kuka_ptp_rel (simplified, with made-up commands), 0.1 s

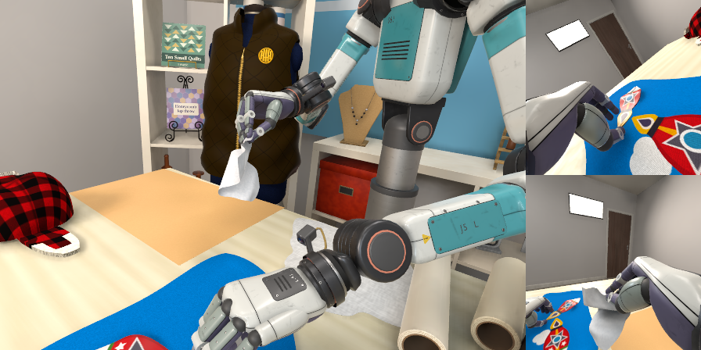R joints 26 16 -68 116 -22 -53 92, 418 174 1001, 31 69 -66, 90 1 43, 0, tips 14 46 122, 21 52 120, 3 50 124, -13 48 120, -28 50 106. L joints -11 30 7 88 5 -15 36, 478 461 806, 48 5 -87, -82 -33 -47, 23, tips 15 -27 122, 21 -67 123, 4 -64 123, -12 -66 119, -28 -66 108. Torso joints 502. Camera 481 741 1122, -15 -93 -32, -99 14 6

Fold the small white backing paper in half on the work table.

R: PTP_REL {A1 -0.02, A2 0.02, A3 -0.01, A4 0.05, A5 -0.03, A6 -0.02, A7 0.00}
L: PTP_REL {A1 -0.60, A2 -0.03, A3 0.34, A4 0.95, A5 -0.02, A6 -0.42, A7 0.05}
L: GRIP(23.7)
